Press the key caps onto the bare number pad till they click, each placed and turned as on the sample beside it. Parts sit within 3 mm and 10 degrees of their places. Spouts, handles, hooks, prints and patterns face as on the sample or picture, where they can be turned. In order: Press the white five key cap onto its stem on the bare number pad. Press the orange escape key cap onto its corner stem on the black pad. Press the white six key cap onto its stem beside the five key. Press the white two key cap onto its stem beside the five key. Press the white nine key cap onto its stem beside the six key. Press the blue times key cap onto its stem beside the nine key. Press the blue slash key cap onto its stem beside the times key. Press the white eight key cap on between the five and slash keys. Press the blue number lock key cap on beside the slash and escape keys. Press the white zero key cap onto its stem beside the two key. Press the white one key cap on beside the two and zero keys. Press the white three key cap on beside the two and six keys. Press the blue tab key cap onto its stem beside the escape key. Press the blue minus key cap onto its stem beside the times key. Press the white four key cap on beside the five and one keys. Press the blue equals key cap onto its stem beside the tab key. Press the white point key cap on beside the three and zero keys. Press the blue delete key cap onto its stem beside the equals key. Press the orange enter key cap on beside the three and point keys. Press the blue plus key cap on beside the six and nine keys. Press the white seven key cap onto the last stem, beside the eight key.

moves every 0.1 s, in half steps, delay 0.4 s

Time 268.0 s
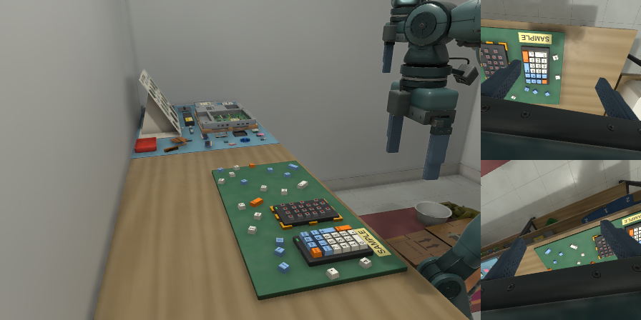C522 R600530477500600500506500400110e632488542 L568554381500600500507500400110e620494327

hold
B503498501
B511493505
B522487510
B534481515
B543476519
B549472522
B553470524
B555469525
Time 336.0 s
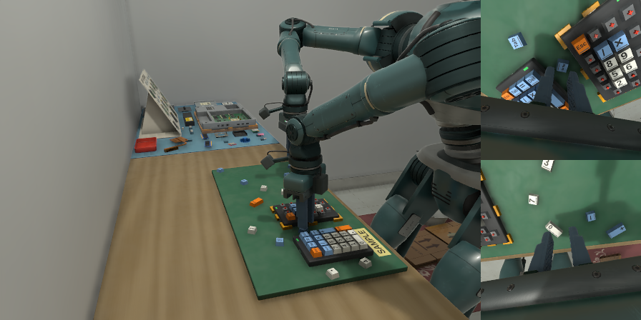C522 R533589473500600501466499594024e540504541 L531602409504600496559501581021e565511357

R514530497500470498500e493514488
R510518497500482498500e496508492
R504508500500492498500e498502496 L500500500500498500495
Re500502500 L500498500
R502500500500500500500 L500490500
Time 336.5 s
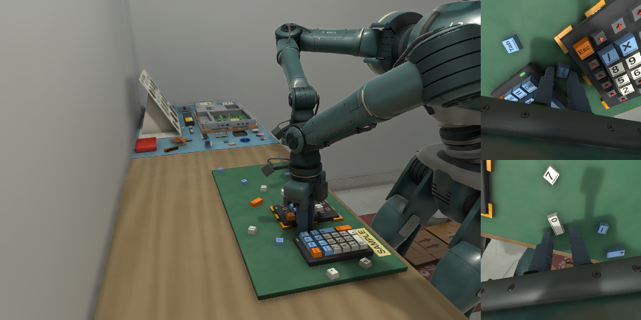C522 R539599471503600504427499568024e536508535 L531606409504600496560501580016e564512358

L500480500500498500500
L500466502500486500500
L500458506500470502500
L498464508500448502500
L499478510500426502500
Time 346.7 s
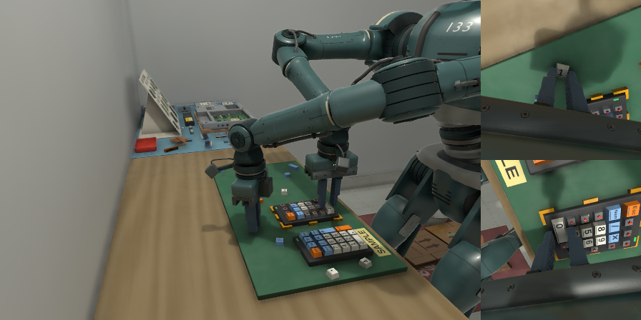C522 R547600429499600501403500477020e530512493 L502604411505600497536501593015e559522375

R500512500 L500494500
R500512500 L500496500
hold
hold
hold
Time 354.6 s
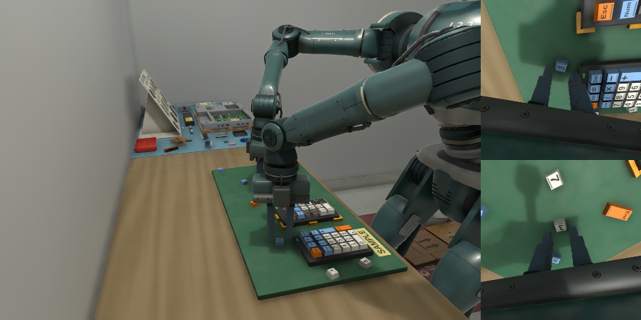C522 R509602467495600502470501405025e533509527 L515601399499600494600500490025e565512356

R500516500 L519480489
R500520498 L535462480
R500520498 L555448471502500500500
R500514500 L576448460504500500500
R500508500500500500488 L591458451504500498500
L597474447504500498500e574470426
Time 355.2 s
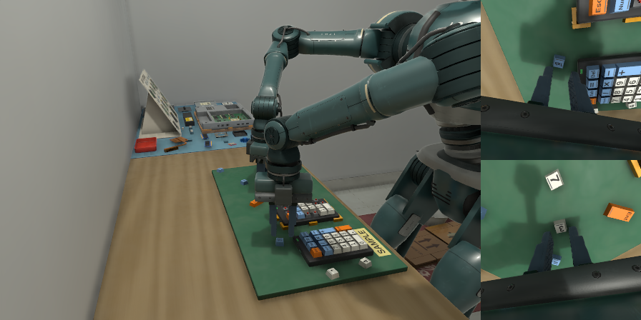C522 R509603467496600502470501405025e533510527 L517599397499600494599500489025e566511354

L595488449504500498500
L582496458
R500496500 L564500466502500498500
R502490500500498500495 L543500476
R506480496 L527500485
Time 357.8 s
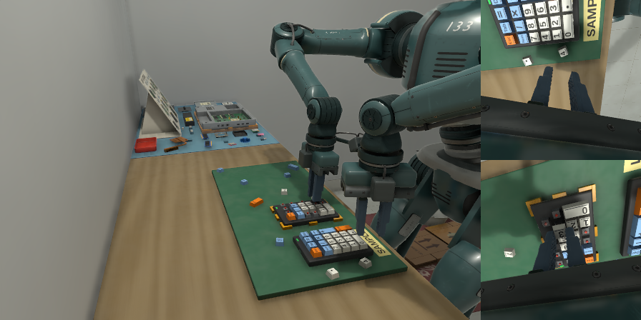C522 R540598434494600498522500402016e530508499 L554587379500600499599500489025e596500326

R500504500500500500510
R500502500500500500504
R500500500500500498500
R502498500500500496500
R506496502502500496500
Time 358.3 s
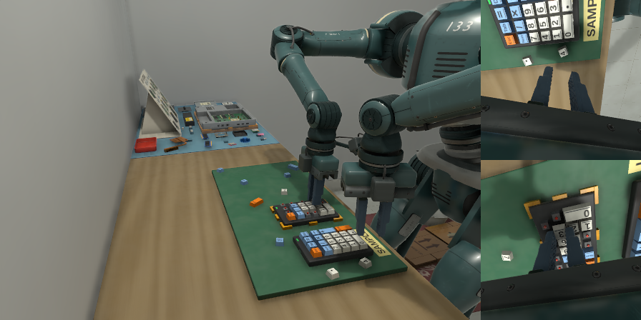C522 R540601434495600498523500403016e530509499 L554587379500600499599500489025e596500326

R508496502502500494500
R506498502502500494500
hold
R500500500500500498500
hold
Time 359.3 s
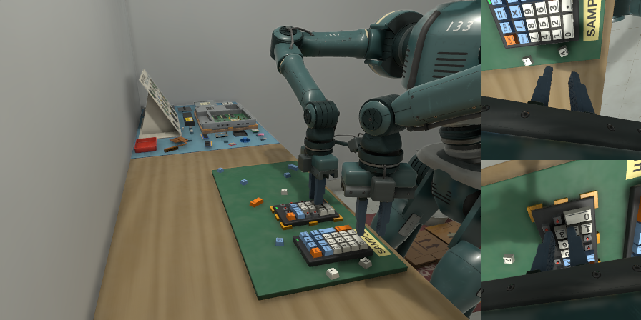C522 R541600434500600500523500403020e529510499 L554587379500600499599500489025e596500326

R500506500
R500510500
R500512500
R502512500
hold
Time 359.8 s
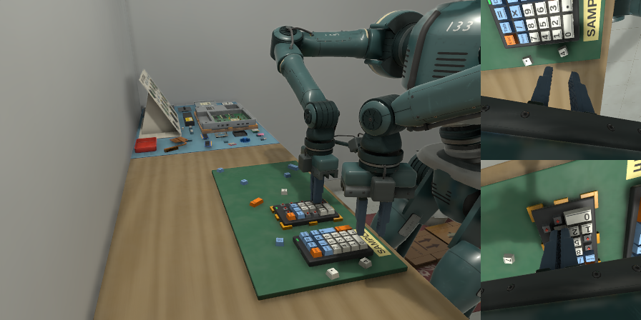C522 R541600434500600500523500403003e529510499 L554587379500600499599500489025e596500326

hold
R500504502500502498500 L490500503
R500494506500504498522 L478500509
R497484518500512500500 L463500520
R494478532500524500500 L447500529498500500500
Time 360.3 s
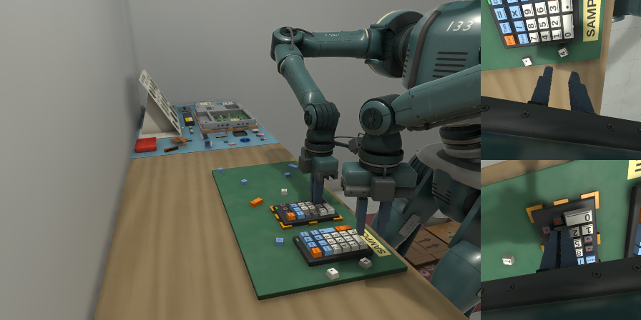C522 R541601434499600500523500403003e529511499 L554587379500600499599500489025e596500326

R491484553502538500500 L426510540
R486494569502550502500 L409520549496500502500
R483500589502564502500e510486578 L403534553496500502500e420520580
R482502603502576502500e519486593 L405544553496500502500e426534582
R478502613502586502500 L418546544e442538575
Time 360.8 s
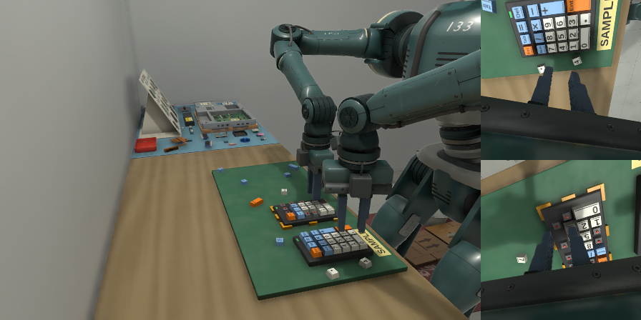C522 R540598439500600500510500400025e529509504 L544588383500600498599499489025e589500330

R478504615502588502500 L436540534498500502500e459534560
R480508607502582502500e544516602 L455528522498500502500e474528541
R483512593502570504500e545530588 L475518513
R486514575502556504500 L488510505
R489512559502544502500
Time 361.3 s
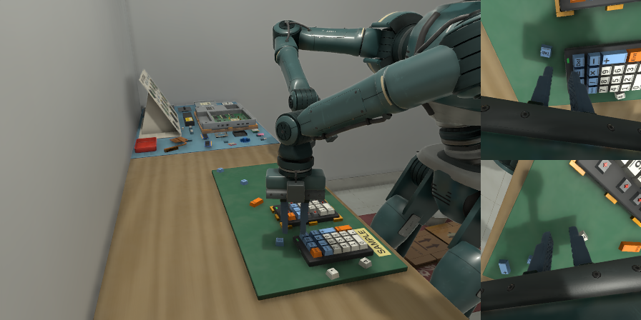C522 R535598463499600502452501412025e533506527 L522597395500600495599499489025e569508350

R492510538502530502500
R495506524502516502500
R499504510500506500500
R500500502500502500500
hold
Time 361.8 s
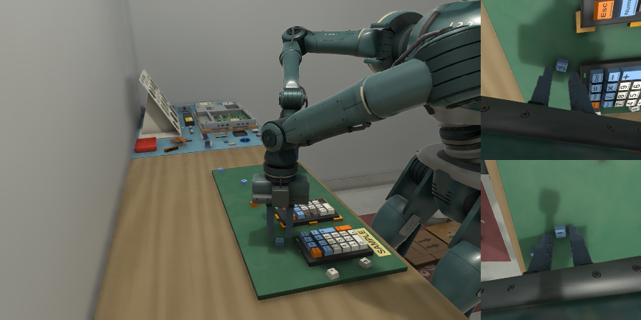C522 R530601488498600504409500459025e544510549 L515601399499600494599500489025e565512357

hold
L500508500
L500516500
L500522500
L498520500
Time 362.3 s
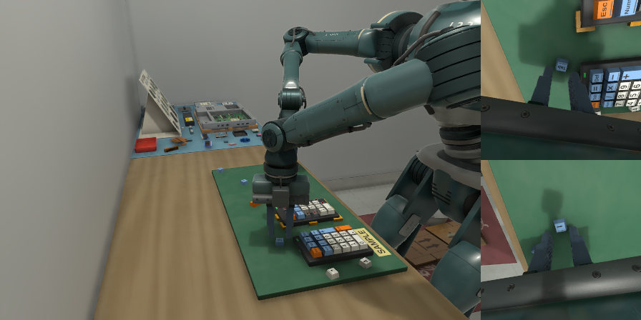C522 R530602490498600505407500464025e546511551 L515601398499600494599500489025e565512356

L498514500
L500508500500500500488
hold
hold
L500500502500500500495
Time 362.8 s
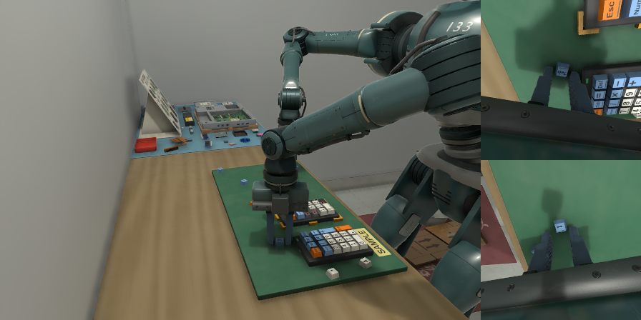C522 R530602490498600505407500463025e546511551 L515606398499600494599500489025e564515357

hold
hold
L500498500
L500490500500502500500
L500480504500506500500
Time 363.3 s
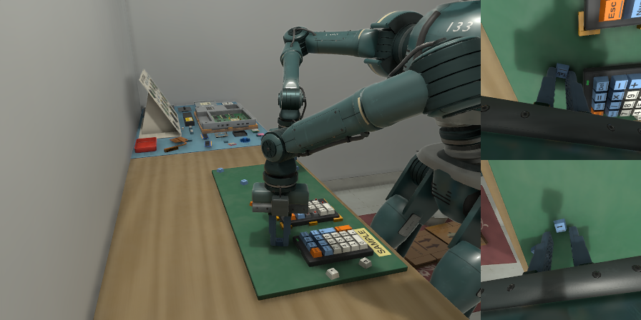C522 R530602490498600505407500463025e546511551 L515606399499600494599500489016e564515357

L505466514500520500500
L508456528500538500500
L510460544500562500500
L515474555500580498500
L518490565500594498500
L520502569502598500500
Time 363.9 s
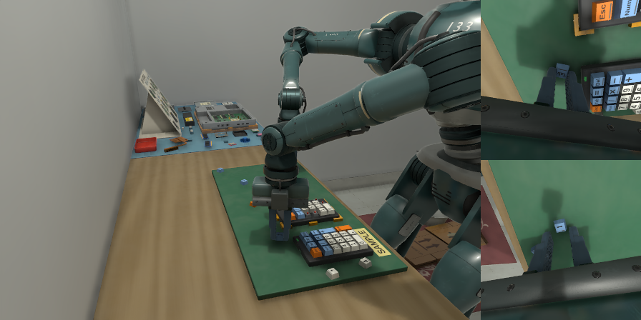C522 R530602489498600505407500463025e546511551 L515602400499600495598500483016e565513357

L517508563502588500500e488504531
L513508549500570502500
L508506532500548502500
R500502500 L505506520500530500500
L503502510500514500500
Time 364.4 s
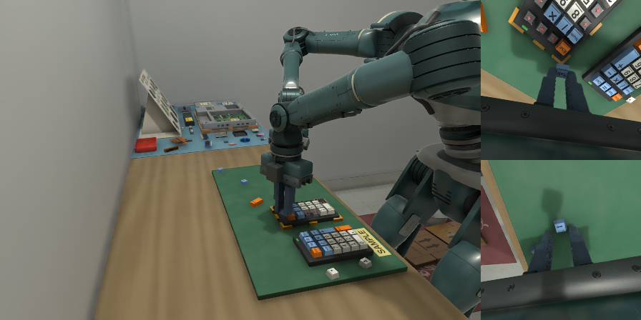C522 R530602490498600505407500463025e546511551 L519596415496600497560499420016e562511362

hold
hold
hold
R498508500 L500506500
R498516502 L500512500
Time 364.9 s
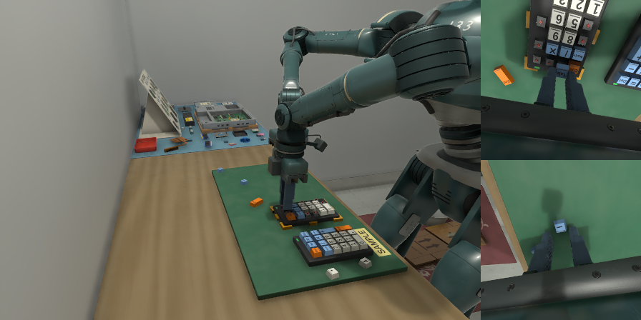C522 R530602489498600505407500463025e545511551 L521598424495600498523500403016e560511367

R500520502500502500500 L500514500
R500518500 L500510500
R500514498 L500506500
R500508500e500510498 L500504500
Re502508502
R500500500 L500500500
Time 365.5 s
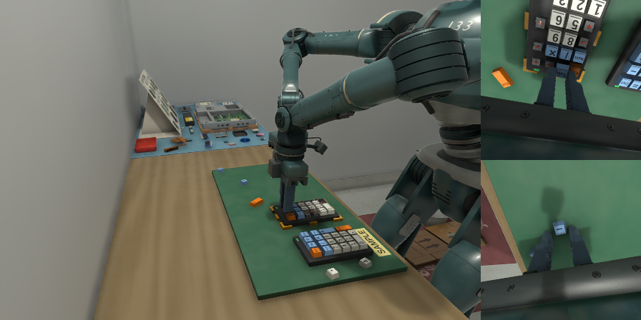C522 R530605490498600505407500464025e545512550 L521600424495600498523500403016e560513367

hold
R500500500500500500487 L500500500500500500510
L500500500500500500504
hold
hold
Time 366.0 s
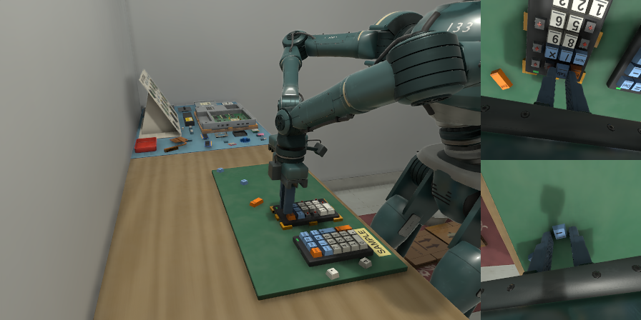C522 R530607490498600505407500464025e545514550 L521601424495600498523500403016e560514367

hold
R500494500500500500495 L502498500500500498500
R500488500 L504496502500500494500
R500484500 L506496502502500494500
R500482500 L508498502502500494487
R500482500
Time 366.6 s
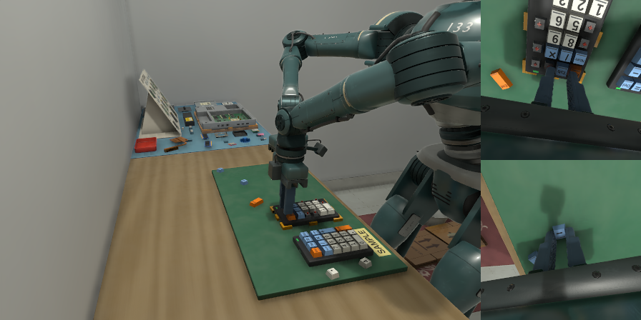C522 R530607490498600505407500464016e545514550 L521601424495600498523500403020e560513367

R500482500 L502500500500500498500
R500486500 L500504500
R500490500 L500510500
R500494500 L500512500
L500512500
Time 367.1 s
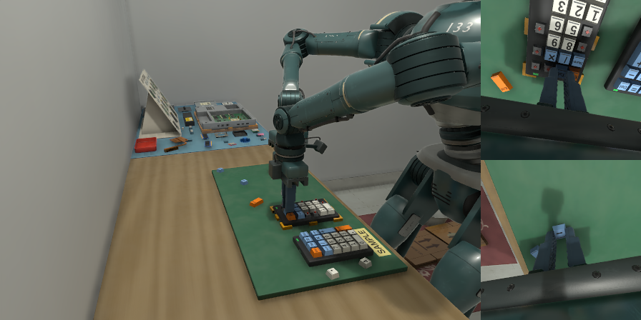C522 R530602490498600505407500464016e546512551 L523600424499600499523499403006e560514367

hold
hold
hold
hold
R500492492500508500500 L502502498500498500500
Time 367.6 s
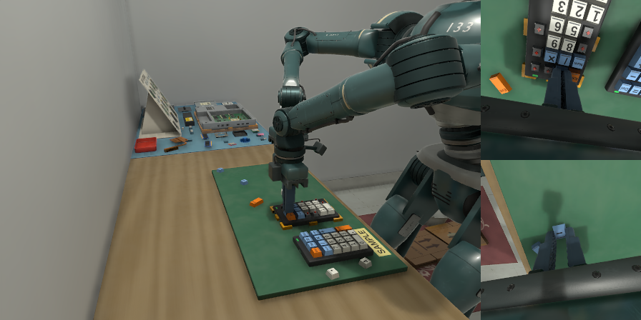C522 R530600490498600505407499464016e546511552 L523601424500600499523499403003e560515368

R499482480500518500500 L506494494500492500522
R496480462500534500500 L515484481500476500500
R495482444498552500500 L524476467500458500500
R496490422498572500500 L535484446498434498500e519470453
R495498404498588500500 L548496429498412498500
R494500390498600500500e453510402 L561500415496398500500
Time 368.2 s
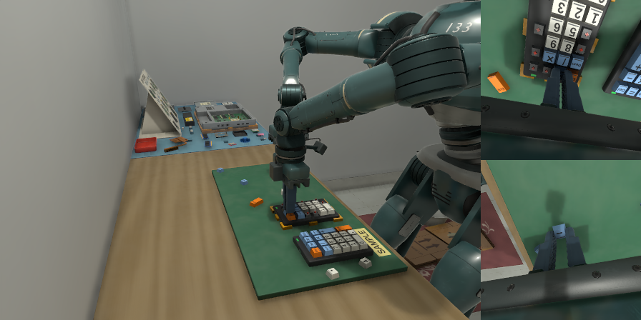C522 R530598488498600505405500470016e545511551 L523601424500600499525499403005e560514367

R494502382498608500500 L569500404496392500500
R494502384498606500500 L571502400496388500500
R494506396500598498500 L569504404496390500500
R493508414500580498500 L562508417496398502500
R496510434500562500500 L548512431494412502500
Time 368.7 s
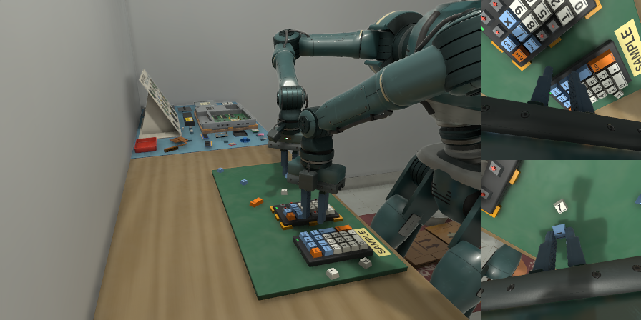C522 R529596462502600504413500548015e535512532 L537598405501600497585498448025e568507352

R498508456500542500500 L535514450496434500500e546520459
R497504474500526500500 L524512469498456500500e535524472
R499502488500512500500 L513510483498476500500
R500502498500504500500 L504506494
hold
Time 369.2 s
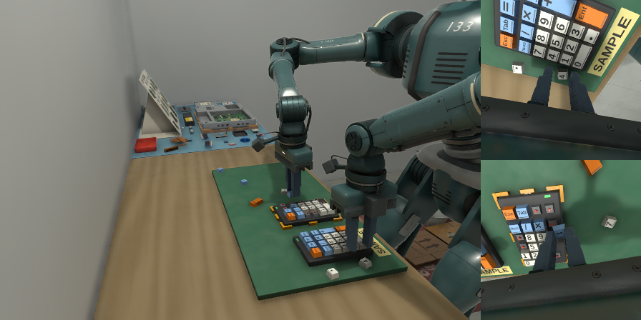C522 R528598440505600502466500594015e530518509 L552599384502600496595500531025e585506332

hold
hold
R500504502 L500510502500498500500
R500510502 L500518502
R498514502 L500520502500498500500
R498512500 L498518500
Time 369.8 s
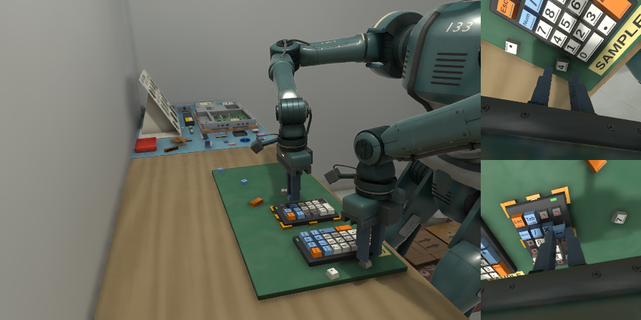C522 R527598436505600501478500597015e530519506 L556601380503600495586500550025e590510328

R500508500 L500514500
L500508500
R500502500 L500504500
hold
hold
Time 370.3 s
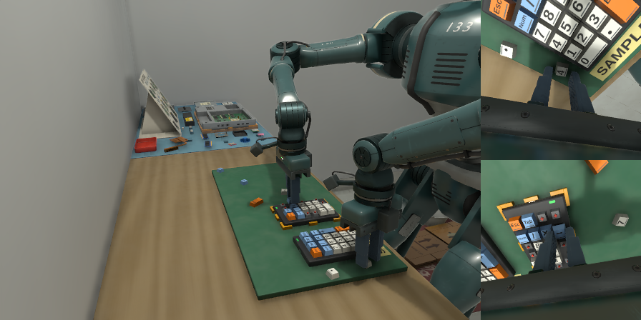C522 R527600436505600501478500598015e530520506 L556605380503600495586500552025e589512329

R500500500500500500510 L500500500500500500488
R500500500500500500504
hold
L500500500500500500494
hold
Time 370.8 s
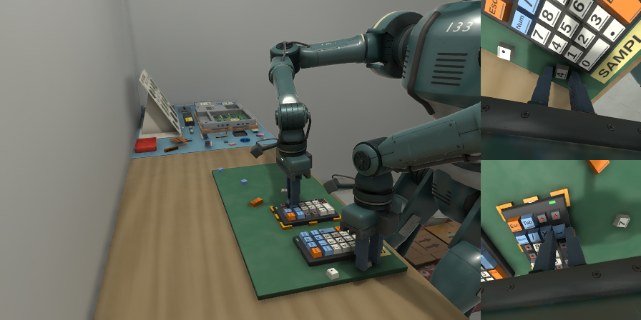C522 R527601436505600501478500597015e530521506 L556607380503600495586500552025e589513329

hold
L500498500
R498498500500500502500 L500494500
R496496500498500504500 L498488500
R494496500498500506500 L500484500
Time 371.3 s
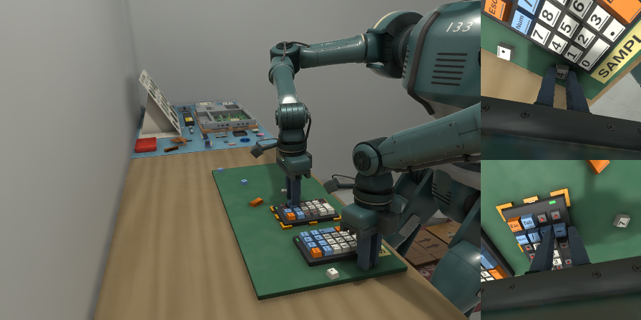C522 R527601436505600501478500597022e530521506 L556607380503600495586500552016e589513329

R494498500498500506487e500490500 L500480500
Re500492500 L500482500
R498500498500500502500 L500484500
R498506500 L502488500
R498508500 L500490500
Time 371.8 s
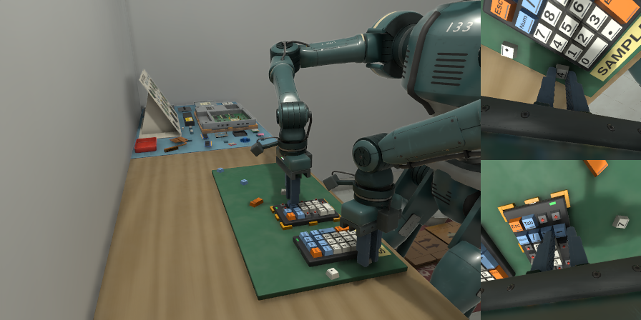C522 R527601436503600501478500597019e530520506 L556604380503600495586500552016e589512329

R500512500 L500494500
R500512500
R500512500
L498500500
hold
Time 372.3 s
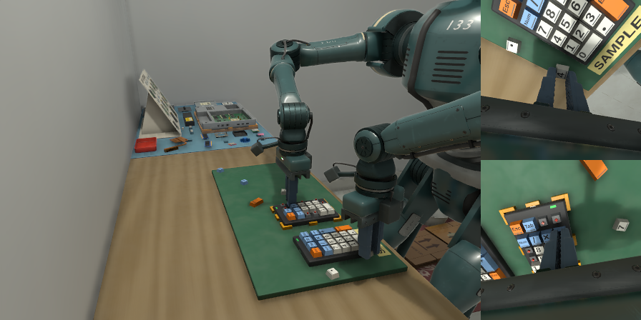C522 R526601436500600500478500597003e530519506 L556600380503600495586500552016e590509328

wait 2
R500504502500502500500 L496492508
R496494506500504500522 L491484521500504500500
R487484519500514500500 L484480541500510500500
R478478533498526500500 L477482559500514500500
R467486550498540498500 L468490580500516500500
R456496567498552496500 L463498596500520500500e428500574
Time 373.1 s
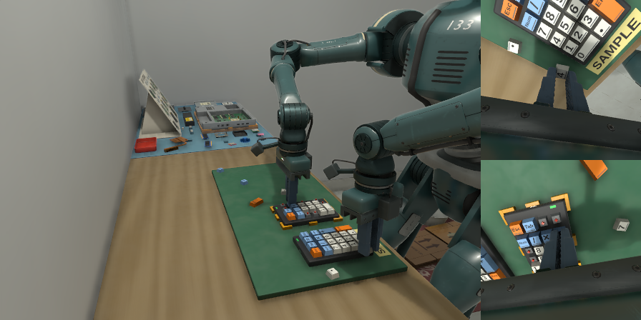C522 R526601436500600500478500598003e530519506 L555599381503600495586500551016e590509328

R442500583498566496500e514496571 L460502604500524500500
R435500594498578496500e518494573 L459504602500524500500
R433504596500578496500 L467508588502518500500
R437512590500572496500 L476510569502514502500
R448514573500558498500 L483508547500510502500
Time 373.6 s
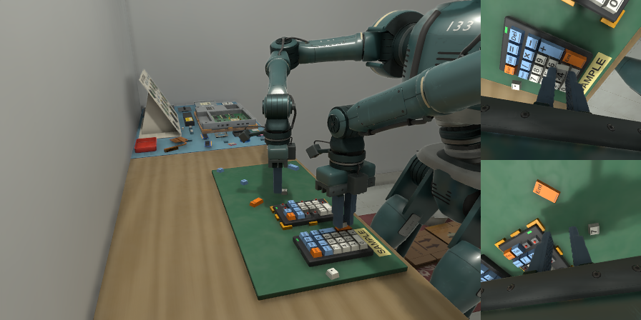C522 R517598449502600499514501599025e531518517 L547596401502600494593500537016e576508341

R461516558500546498500 L489506527500506500500
R474512539500530498500 L495504510
R483508523502518500500 L498502502
R490502509502508500500
R498502502
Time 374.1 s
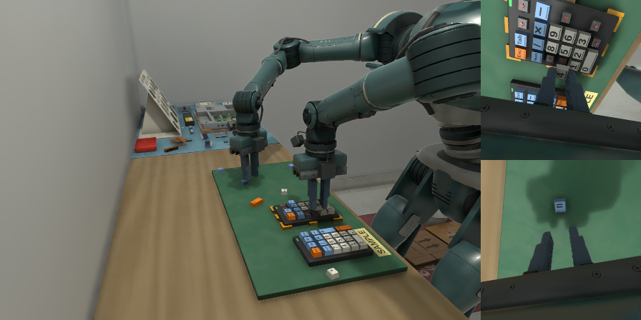C522 R502600471503600496568500574025e535518533 L540597420501600494597500524016e563511360

R500500500
hold
R500500500
R500508500 L500504500
R502516500 L500510502
R502520500 L500514502
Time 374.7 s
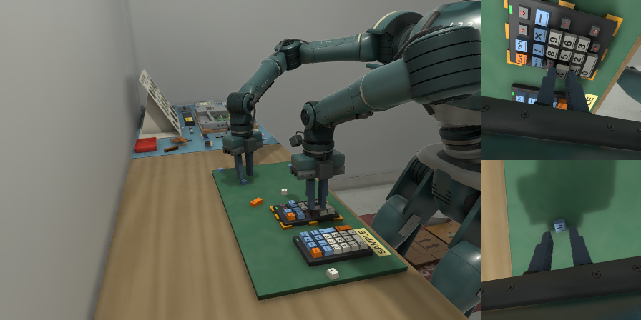C522 R498602477504600497579499562025e536519535 L539598421501600494597500523016e563512361

R500520500 L500512500
R500516500 L500508500
R500508500 L500506500
hold
hold
R500500500500500500487 L500500500500500500510
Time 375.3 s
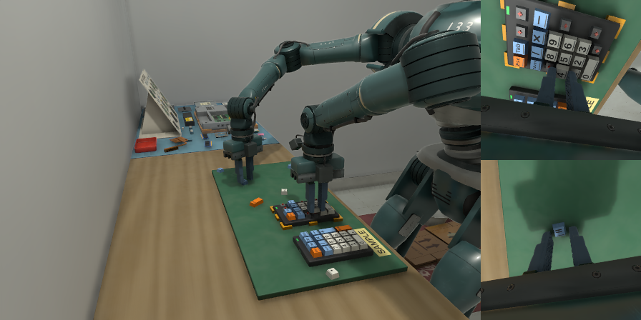C522 R498605477504600497579499562025e536521534 L539600422501600494597500523016e562514361

L500500500500500500504
hold
hold
hold
R500496500500500500495 L500498502502500502500
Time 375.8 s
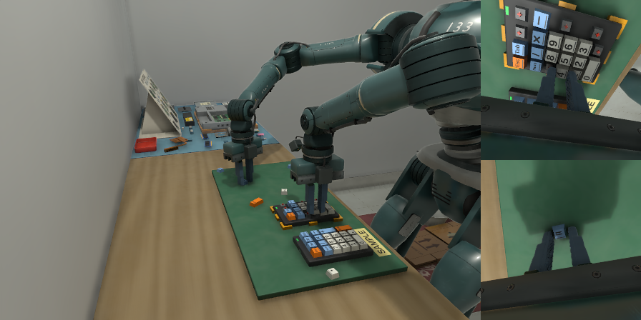C522 R498607477504600497579499562018e536522534 L539601422501600494597500523022e562514361

R500488500 L498496504506500502500
R500482500 L498496506506500502500
R500480500 L498498506506500502487
R500482500
R500484500
R500488500 L500504500
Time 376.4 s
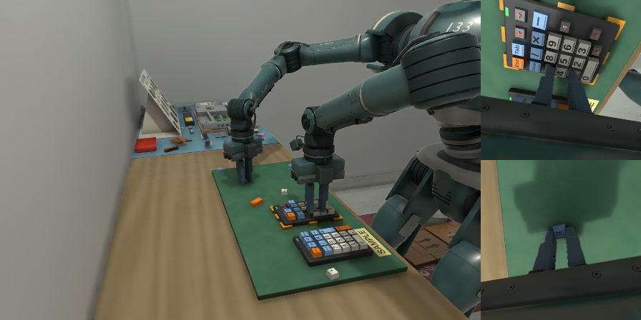C522 R498606477504600497579499562016e536521534 L539601422501600495597500523020e563514361

R500490500 L500508500
R500492498 L500512500
L500512500
hold
hold
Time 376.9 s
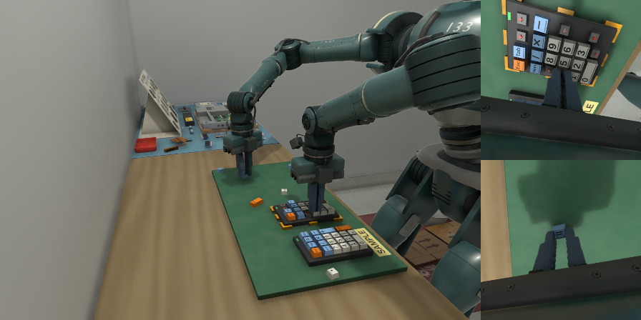C522 R498601477504600497579499562016e536519536 L538601423500600499597501523004e563514360

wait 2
R504492494500496500500 L500502498502502500500
R509484483500488500500 L500494494502506500521
R516480467500478500500 L499484478500518500500
R527482450500466500500e486488471 L498476462498532502500
R536490434500454500500e482490457 L495484438498548502500
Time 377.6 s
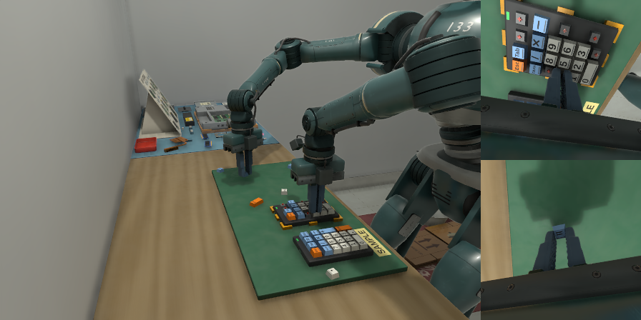C522 R498600477504600497579499562016e536519536 L539601423500600499597501523004e563515360

R544498418500442500500 L494496418498564502500
R551500403500432500500 L492502398498582502500
R556500395500426500500 L490500386496594502500
R555504399500430500500 L494506384496594500500
R547506411500438500500 L492510394496588500500e551492447
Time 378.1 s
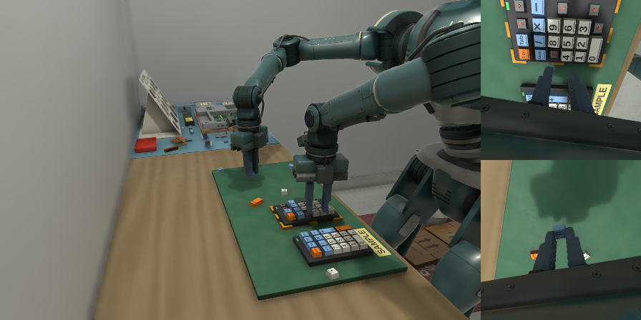C522 R504596466504600497560500580016e534516530 L538597415499600499600501499025e567511353

R538508428498448500500e494506434 L493514410496574500500e540492462
R529508444498460498500e497500444 L494514430496558502500
R520508461500474498500e500500460 L497512452496540502500
R513506477500486500500e501508478 L498508472498524500500
R505500490498494500500 L497502488498512500500
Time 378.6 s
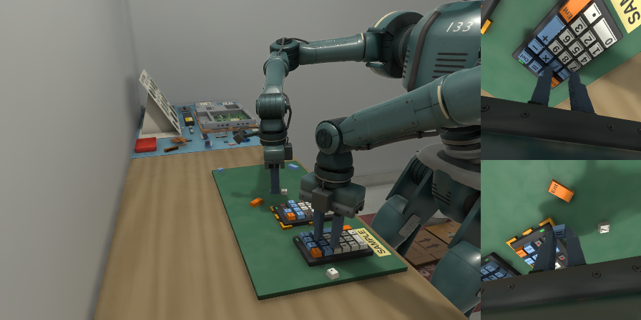C522 R518597440505600501501499600016e530519509 L537599385496600498569501427025e581509335

R502502498
R500502500500500500500
hold
hold
R500504500 L500508502
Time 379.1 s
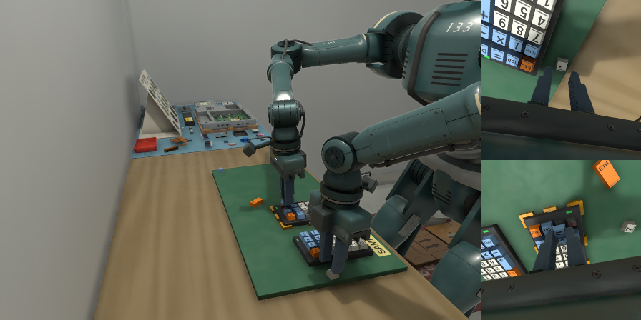C522 R523598430506600501478500598016e530519500 L536601374495600497541500409025e586509331

R500510500 L500516502
R500514500500498500500 L500520500
R500512500 L500520500
R500508500 L500516500
L500508500
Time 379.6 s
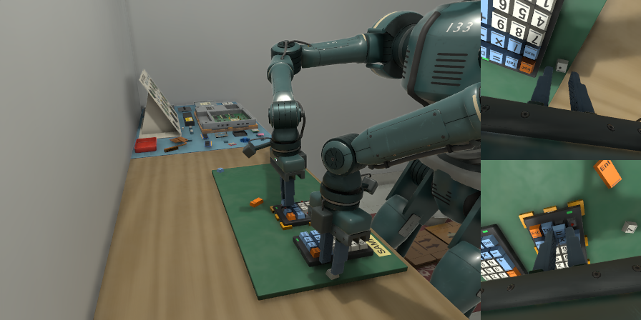C522 R523599430506600501478500598016e530520500 L536603374495600497541499409025e586509331

R498502500
hold
hold
R500502500500500500510 L500502500500500500488
R500502500500500500504
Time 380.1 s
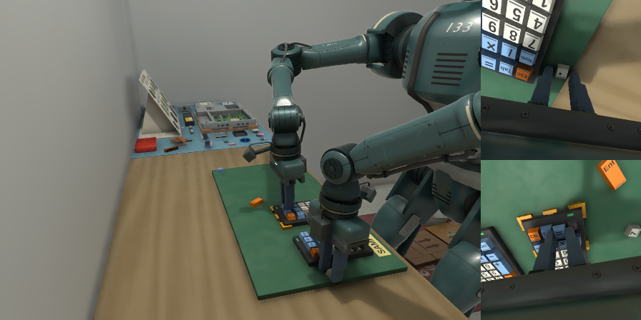C522 R523601430506600501477500597016e530521499 L536606374495600497541499409025e585512332

hold
L500500498500500500495
L500498498
R498498500500500502500 L500494500
R496496500500500506500 L500488502
R494496500498500508500 L500484500
